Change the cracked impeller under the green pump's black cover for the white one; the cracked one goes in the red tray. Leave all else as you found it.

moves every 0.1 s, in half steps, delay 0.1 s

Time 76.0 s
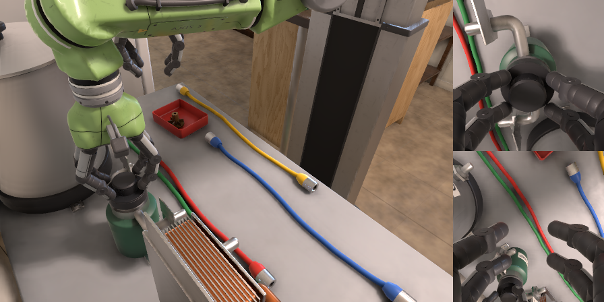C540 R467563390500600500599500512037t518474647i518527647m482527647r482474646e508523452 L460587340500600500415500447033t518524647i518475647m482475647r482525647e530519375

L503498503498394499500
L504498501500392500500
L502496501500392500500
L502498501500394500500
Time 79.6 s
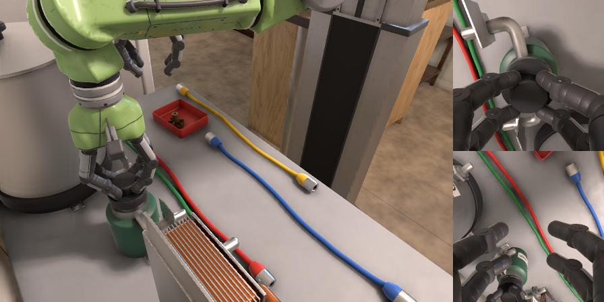C540 R467563390500600500599500512037t518474647i518527647m482527647r482474646e508523452 L461588341501600500407500463013t519514645i518485645m482485645r482515645e530519375

L502498501500608500500i501515494m501515494r501485494
L502498501500608500500i501515494m501515494r501485494
L502498501500608500500i501516494m501515494r501485494
L502498501500606500500
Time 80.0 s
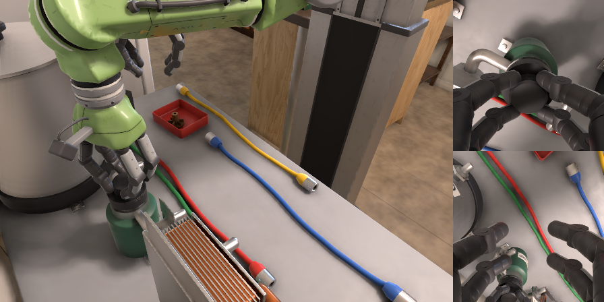C540 R467563390500600500599500512037t518474647i518527647m482527647r482474646e508523452 L461588341500600500413500550014t519514645i518485645m482485645r482515645e530518375

L502498501500608500500
L502498501500608500500
L502498501500608500500
L502498501502608501500
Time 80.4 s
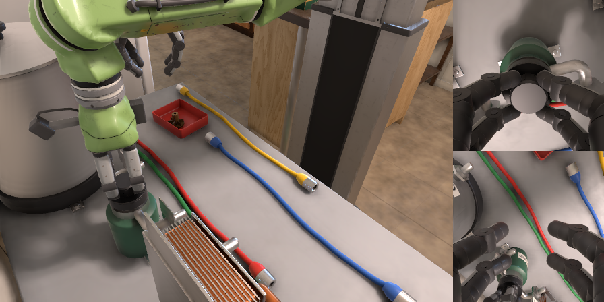C540 R467563390500600500599500512037t518474647i518527647m482527647r482474646e508523452 L461588341500600500465501594014t519515645i518485645m482485645r482515646e530516375

L502498501502600501500
L501498503500562500500i501515494m501515494r501484494
L501498503500522500500i501515494m501514494r501485494
L501496503500504500500i501515494m501514494r501485494
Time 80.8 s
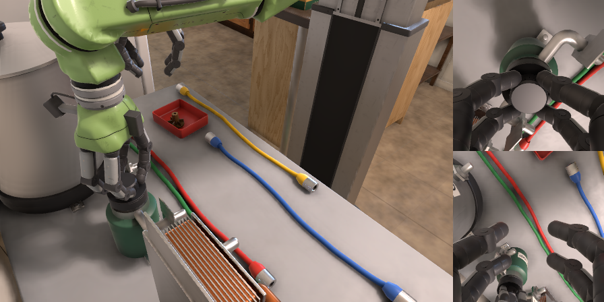C540 R467563390500600500599500512037t518474647i518527647m482527647r482474646e508523452 L461588341500600500530500595014t519515645i518485645m482485645r482515646e530514375

Li501515494m501514494r501485494
Li501515494m501514494r501485494
Lt499493498i501511496m501511496r501488496
Lt500498499i500504499m500504499r500496499
L501496503500498500500t500501500i500499500m500499500r500501500
Lt500501500i500499500m500499500
L503498503500496500500t500501500i500499500m500498500r500501500
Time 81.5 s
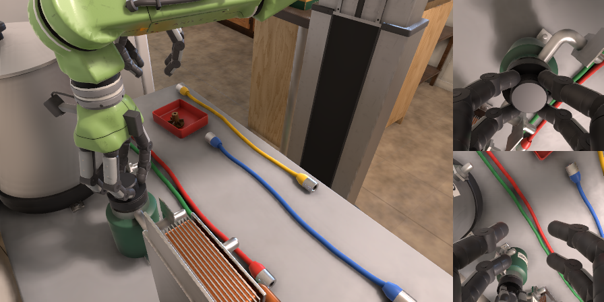C540 R467563390500600500599500512037t518474647i518527647m482527647r482474646e508523452 L461588340500600500532500595016t519516646i518484646m482485646r482517646e530514374

L503498503500490500500t500502500i500498500m500498500r500502500
L501498503500478500500t500506500i500495500m500494500r500505500
L502496501500446500500t499507500i500493500m500493500r500507500
L504496501500414500500m500492501r500507500
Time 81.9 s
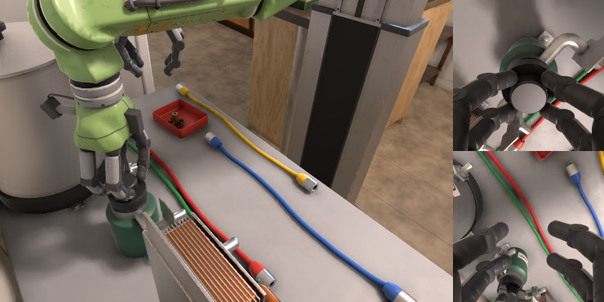C540 R467563390500600500599500512037t518474647i518527647m482527647r482474646e508523452 L460588341500600500519500598024t519521646i518480646m482480646r482521646e529514375

L506498502500396500500t499502501m500496501r500504500
L504500501500394500500r500501500
L504498501500394500500m500501500r500499500
L504498501498394499500m500501500
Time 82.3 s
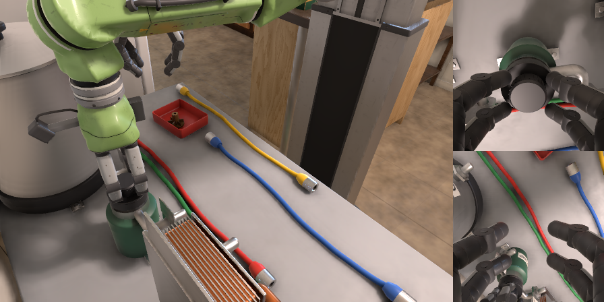C540 R467563390500600500599500512037t518474647i518527647m482527647r482474646e508523452 L461587341500600500447500585032t518524647i518476646m482475647r482526647e530516375

L504498501498394499500
L501498503500394500500
L502498501500394500500
L502498501500396500500
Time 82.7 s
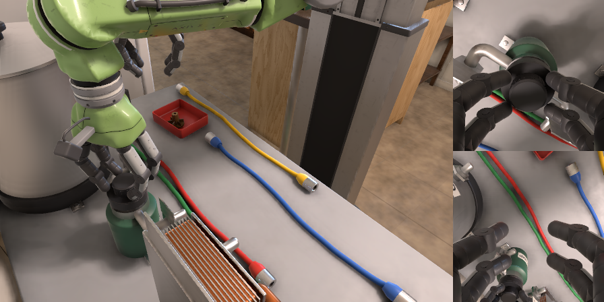C540 R467563390500600500599500512037t518474647i518527647m482527647r482474646e508523452 L461587341500600500403500522032t518524647i518476646m482476647r482525646e530518375

L504498501500396500500
L504498501500394500500
L504498501498394499500
L504498501498394499500
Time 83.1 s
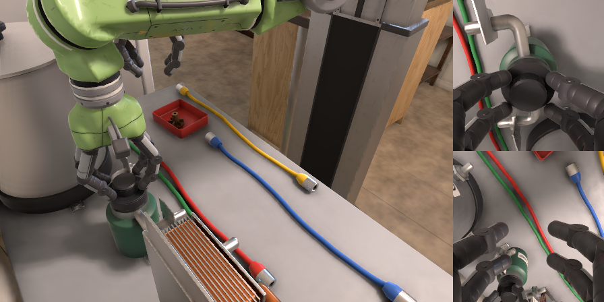C540 R467563390500600500599500512037t518474647i518527647m482527647r482474646e508523452 L461587341500600500415500447032t518524647i518476646m482476647r482525646e530520375

L501498503500394500500
L502498501500394500500
L502498501500396500500
L504498501500396500500
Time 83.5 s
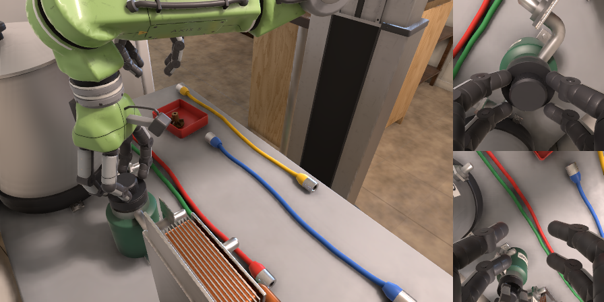C540 R467563390500600500599500512037t518474647i518527647m482527647r482474646e508523452 L461587341500600500468500405032t518524647i518476646m482476647r482525646e530521375

L504498501500394500500
L502498501500394500500
L504498501500394500500
L504496501500394500500
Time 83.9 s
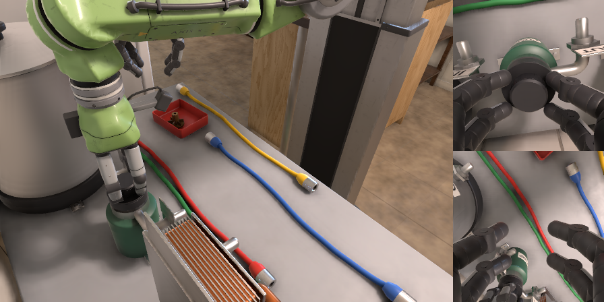C540 R467563390500600500599500512037t518474647i518527647m482527647r482474646e508523452 L461587341500600500553500415032t518524647i518476646m482476647r482525646e530522375

L504498501500394500500
L502498501500402500500
L502498501500438500500
hold
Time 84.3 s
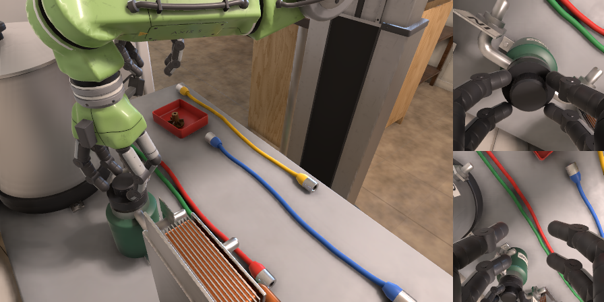C540 R467563390500600500599500512037t518474647i518527647m482527647r482474646e508523452 L461587341500600500596500472032t518524647i518476646m482476647r482525646e530522375

hold
L503498503500500500500
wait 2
Lt500497500i500502501m500503500r500498500
Lt500495500i500504501m500505500r500495500
L502500501499502502500t500495500m500505500
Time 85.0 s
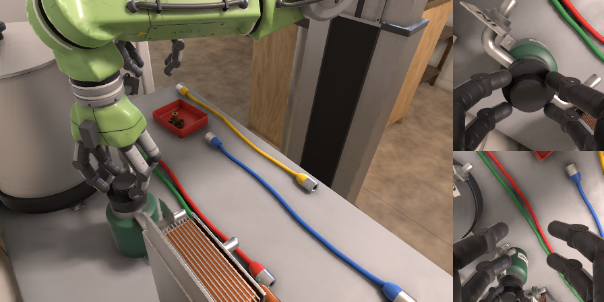C540 R467563390500600500599500512037t518474647i518527647m482527647r482474646e508523452 L461587341500600500597500476032t518523647i518476646m482476647r482524646e530522375

L502500501499504502500t500495500i500506500m500505500r500495500
L504498501500508500500t500499500i500503500m500501500r500498500
L504498501500520500500t500492497i500512496m500511496r500490496
L502500501500554500500t500486494i500519492m500519492r500481492
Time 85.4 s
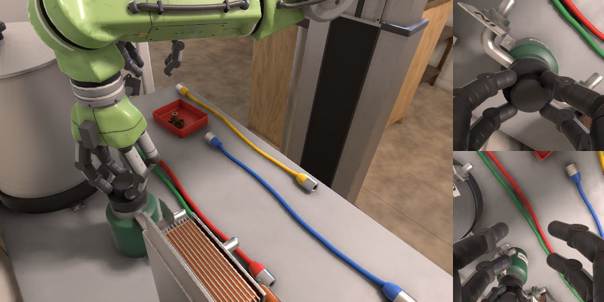C540 R467563390500600500599500512037t518474647i518527647m482527647r482474646e508523452 L461587341500600500596500473021t518518647i518481647m482481647r482519647e530523375

L502500501498586499500t500489496i500515494m500515494r500485494
L502498501498600499500t500490496i500514494m500514494r500485494
L502496501500602500500t500489495i500516493m500515493r500484493
L502498501500604500500t499488495i500518492m500517493r500482493
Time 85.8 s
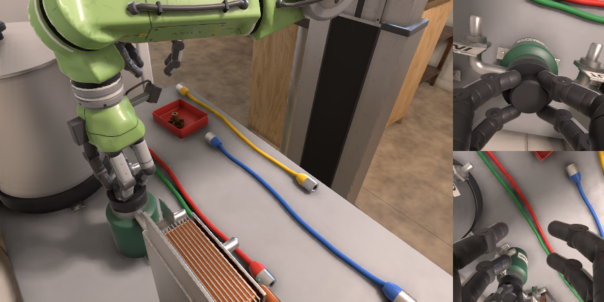C540 R467563390500600500599500512037t518474647i518527647m482527647r482474646e508523452 L461588341500600500568500427014t519515645i518485645m482485645r482516645e530522375

L502498501500604500500t499487494i500519491m500519492r500480492
L502496501500604500500t499485493i500521489m500521490r500478490
L502496501500604500500t499486494i500521490r500479491
L502496501499604502500m500520491r500480491
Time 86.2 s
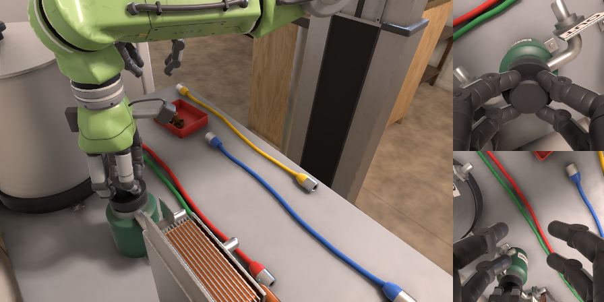C540 R467563390500600500599500512037t518474647i518527647m482527647r482474646e508523452 L461588341500600500498500400013t519514645i518485645m482486645r482515645e530521375

L502496501499604502500t499487494i500520491
L502496501500602500500
L502496501500602500500m500519492r500481492
L502496501500604500500
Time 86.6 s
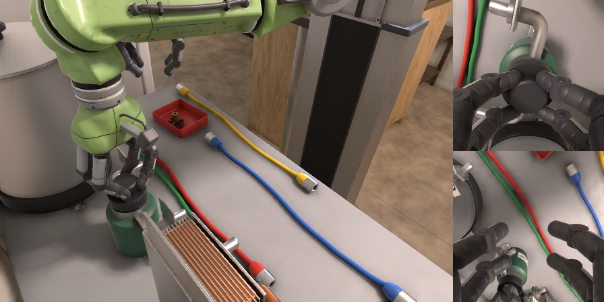C540 R467563390500600500599500512037t518474647i518527647m482527647r482474646e508523452 L461588341500600500437500423013t519514645i518485645m482486645r482515645e530521375

L502496501500604500500
L502496501500604500500
L502496501500598500500t499488495i501519491r501482492
L502496501500572500500
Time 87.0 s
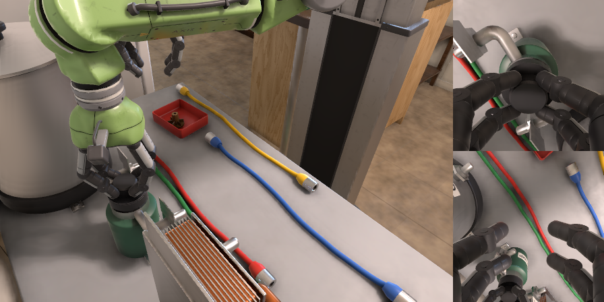C540 R467563390500600500599500512037t518474647i518527647m482527647r482474646e508523452 L461588341500600500401500488013t519514645i518485645m482485645r482515645e530519375

L502496501499542502500
L502496501499528502500
L502496501500526500500
L502496501500526500500i501518492m501519492r501482492
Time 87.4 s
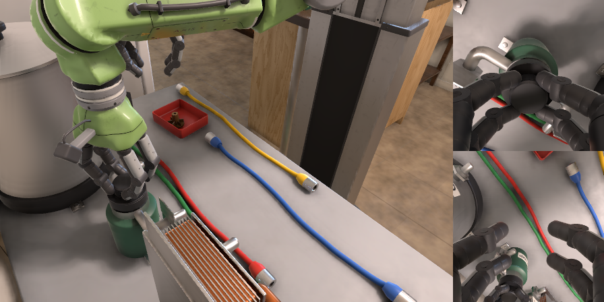C540 R467563390500600500599500512037t518474647i518527647m482527647r482474646e508523452 L461588341500600500407500537013t519514645i518485645m482485645r482515645e530519375

L502496501500526500500t499491496i501515494m501515494r501486494
L502496501500526500500t499489496i501517493m501517493r501484493
L502496501500526500500t499488495i501518492m501518492r501482492
L502496501500526500500i501519491m501519491r501482492
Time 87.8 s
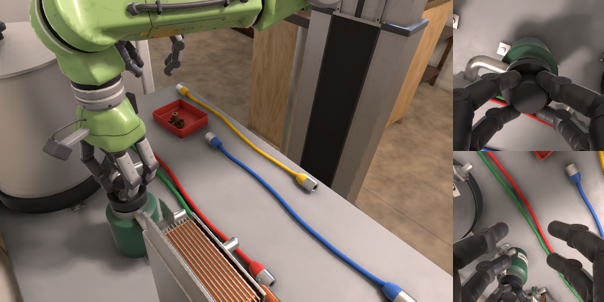C540 R467563390500600500599500512037t518474647i518527647m482527647r482474646e508523452 L461588341500600500415500552013t519514645i518485645m482485645r482515645e530518375

L502496501500526500500i501519492m501518492r501482492
L502496501500526500500
L502496501499526502500t499489495i501518492m501517492r501483492
L502496501499526502500
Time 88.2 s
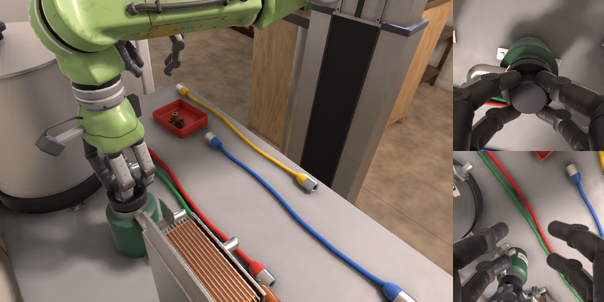C540 R467563390500600500599500512037t518474647i518527647m482527647r482474646e508523452 L461588341500600500428500569013t519514645i518485645m482486645r482515645e530517375

L502496501500526500500t499490496i501517493m501517493r501483493
L502496501500520500500i501518492m501517493r501483493
L502496501500514500500i501518492m501517493r501482493
L502496501500512500500
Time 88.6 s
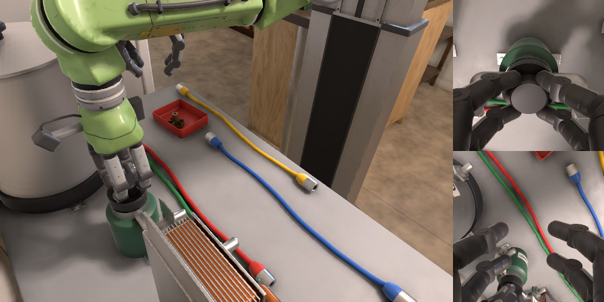C540 R467563390500600500599500512037t518474647i518527647m482527647r482474646e508523452 L461588341500600500440500580013t519514645i518485645m482486645r482516645e530517375

L502496501500510500500i501517493m501516493r501482493
L501496503500510500500i501516493m501515493r501483493
L501496503500510500500t499491496i501516493m501514494r501483493
L502496501500512500500i501516493m501514494r501484493
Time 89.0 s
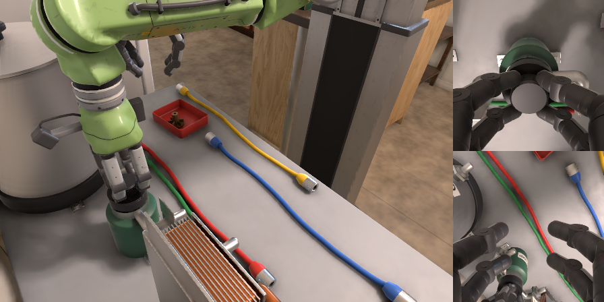C540 R467563390500600500599500512037t518474647i518527647m482527647r482474646e508523452 L461588341500600500445500584013t519514645i518485645m482486645r482516645e530517375

L502496501500510500500i501515493m501514494r501484493
L501496503500510500500i501515493m501513494r501484493
L501496503500510500500i502515493m502513494r502484493
L502496501500512500500i502516493m502514493r502484493
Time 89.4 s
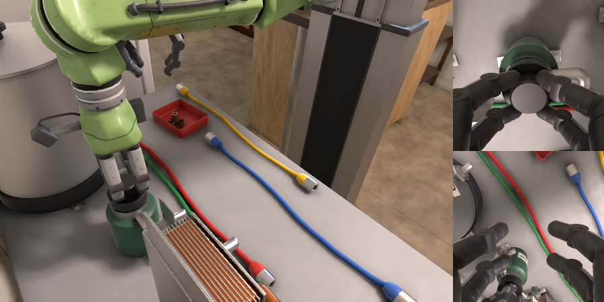C540 R467563390500600500599500512037t518474647i518527647m482527647r482474646e508523452 L461588341500600500450500587013t519514645i518485645m482486645r482516645e530517375

L502496501500512500500t498491496i502518492m502515493r502482492
L502496501500518500500t498490496i502519492m502516493r502481492
L501496503500524500500i502520491m502516492r502480491
L501496503500520500500i502520491m502516492r502480491
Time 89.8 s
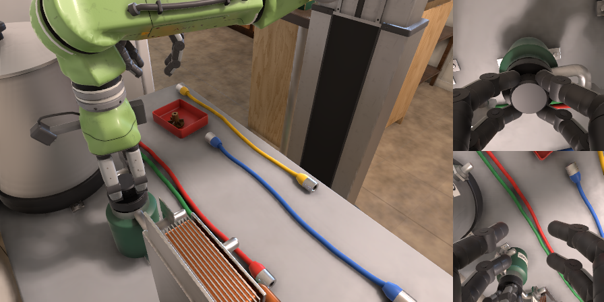C540 R467563390500600500599500512037t518474647i518527647m482527647r482474646e508523452 L461589341500600500459500591013t520514645i518484645m482487645r482516645e530517375

L499494502499514502500i502519492m502514494r502482492
L499494502499512502500t497491496i502517493m502512494r502484493
L499494502500512500500t497492497i502516494m502510496r502485494
L499494502500514500500t496493497i502515494m502508496r502486494
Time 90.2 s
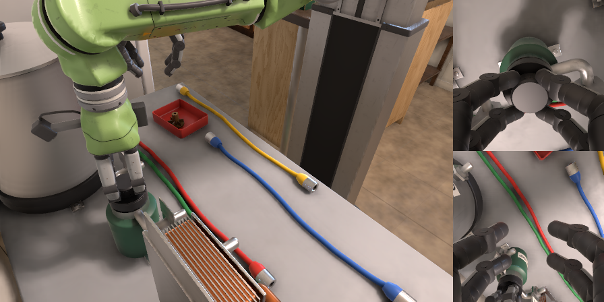C540 R467563390500600500599500512037t518474647i518527647m482527647r482474646e508523452 L461589340500600500468500595013t521513645i518484645m482489644r482515645e530517375

L499494502500514500500i503514495m503507497r502487495
L501498503500498500500i503514495m503507497r503488495
Lt496494497i503514494m503506496r503488495
Li503515494m503507496r503488495
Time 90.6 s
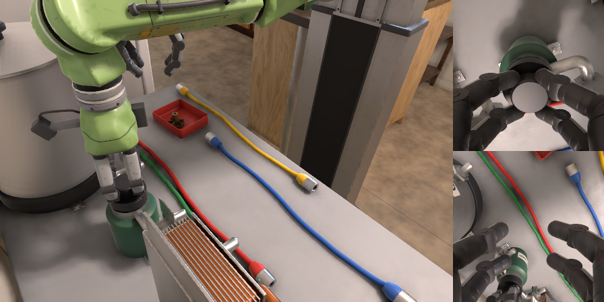C540 R467563390500600500599500512037t518474647i518527647m482527647r482474646e508523452 L461589340500600500470500595013t521513645i518484645m482489644r482515645e530516375

Li503514494m503507496r503488495
Li503514495m503507497r503488496
Lt498496498i502510497m502505498r502492497
Lt499499499i501503499m501502499r501498499
Lt500501500i500499500m500499500r500501500
Lt500502500i500499500m500498500r500501500
Lt499502500i500499500m500497500r500502500
Lt499503500i500498500m500497500r500502500
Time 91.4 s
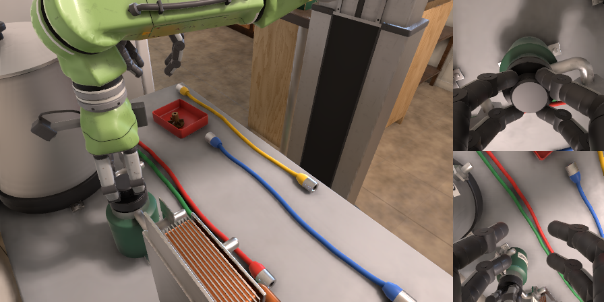C540 R467563390500600500599500512037t518474647i518527647m482527647r482474646e508523452 L461589340500600500470500595016t522514645i518482645m482488644r482516645e530516375

Lt499508501i500494500m500490501r500508500
Lt498517502i500485501m500481502r500516501
Lt497525501i500481501m500472501r500522501
Lt498521501i500480501m500474501r500521501
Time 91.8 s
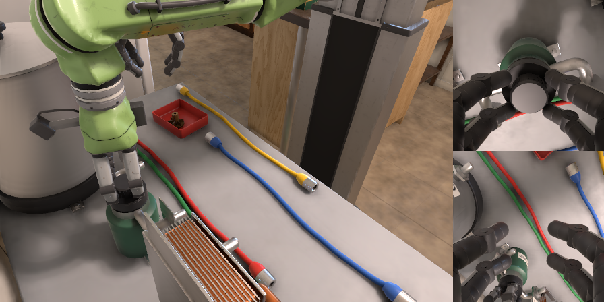C540 R467563390500600500599500512037t518474647i518527647m482527647r482474646e508523452 L461588340500600500470500595031t521523646i518476646m482479645r482523645e530516375

Lt499513500i500486500m500484500
Lm500494500
Li500497500
hold
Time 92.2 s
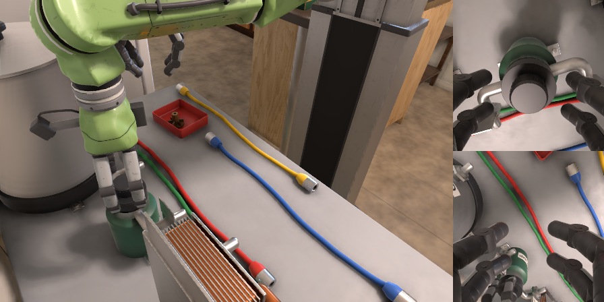C540 R467563390500600500599500512037t518474647i518527647m482527647r482474646e508523452 L461588341500600500470500596072t519544646i518456646m482456646r482543646e530516375

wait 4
L504492501
L504474501
L507452503
L523436511
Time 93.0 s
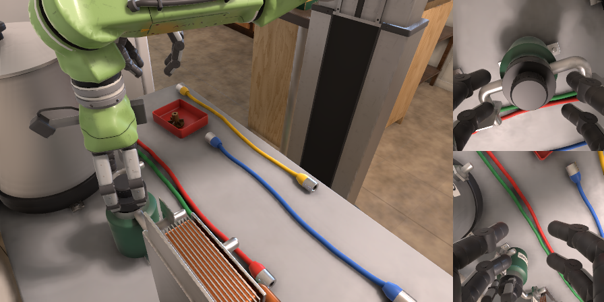C540 R467563390500600500599500512037t518474647i518527647m482527647r482474646e508523452 L461587341500600500470500595072t519544646i518456647m482456646r482544646e530516375

L545430522
L565436532
L580446538
L585458540
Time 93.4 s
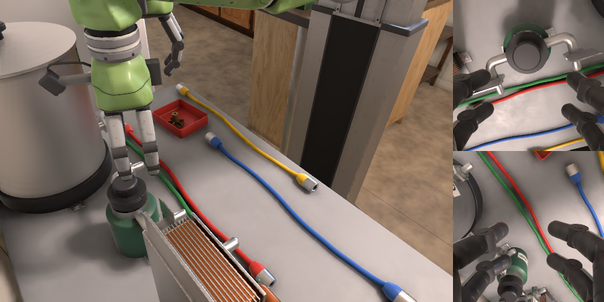C540 R467563390500600500599500512037t518474647i518527647m482527647r482474646e508523452 L469573344499600500470500596072t519544646i518456647m482456646r482544646e539518379

L582464538
L565472532
L546480525
L525490514
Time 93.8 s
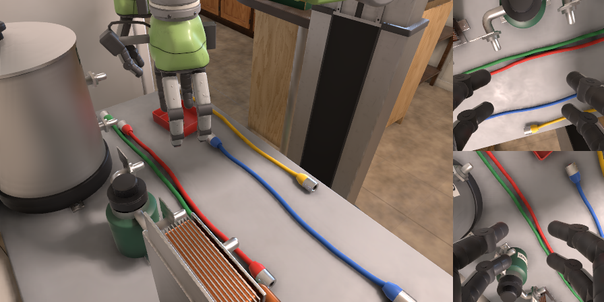C540 R468563390500600500599500512037t518474647i518527647m482527647r482474646e508523452 L485565352499600499470500595072t519544646i518456647m482456646r482544646e553521386

hold
hold
hold
hold
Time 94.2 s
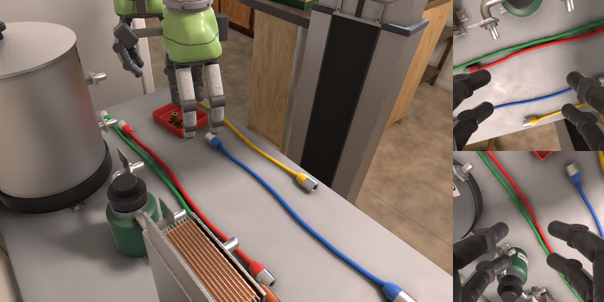C540 R467563390500600500599500512037t518474647i518527647m482527647r482474646e508523452 L488564353500600500470500596072t519544646i518456647m482456646r482544646e555520387

hold
L503498503
L503500503
hold
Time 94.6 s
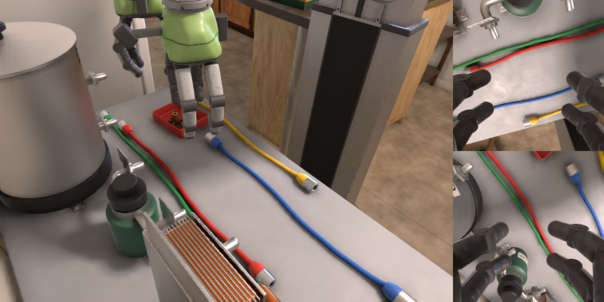C540 R467563390500600500599500512037t518474647i518527647m482527647r482474646e508523452 L488564353500600500470500595072t519544646i518456647m482456646r482544646e555520387

hold
L502498501
hold
hold
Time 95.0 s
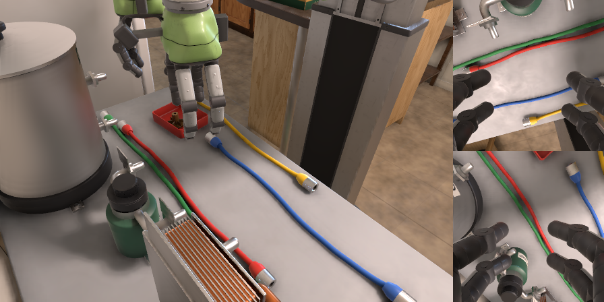C540 R467563390500600500599500512037t518474647i518527647m482527647r482474646e508523452 L488564354500600500470500595072t519544646i518456647m482456646r482544646e555520387

hold
hold
hold
hold
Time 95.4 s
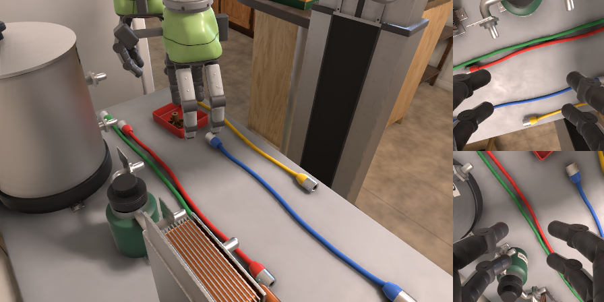C540 R467563390500600500599500512037t518474647i518527647m482527647r482474646e508523452 L488564354500600500470500595072t519544646i518456647m482456646r482544646e555520387

done
